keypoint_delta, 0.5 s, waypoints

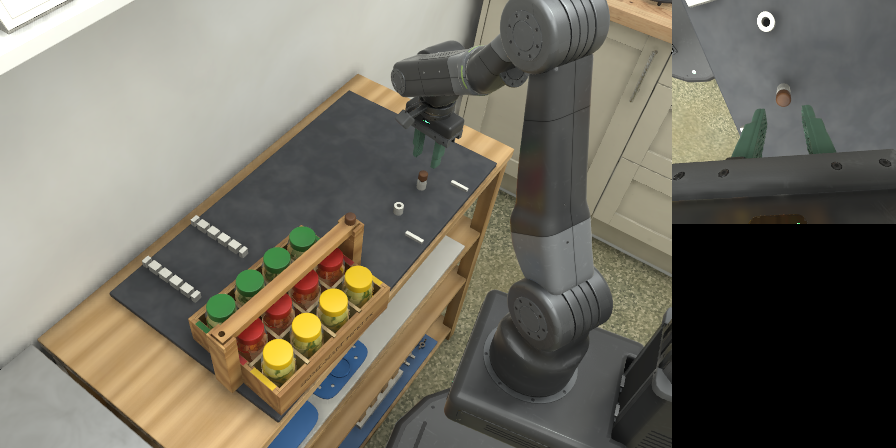R 213 952 987, 0 100 0, -71 0 70, 36. Base. Camera 1056, 2 77 64, 100 -3 0

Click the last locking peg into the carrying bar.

R499551498500499502500499502 B500500500
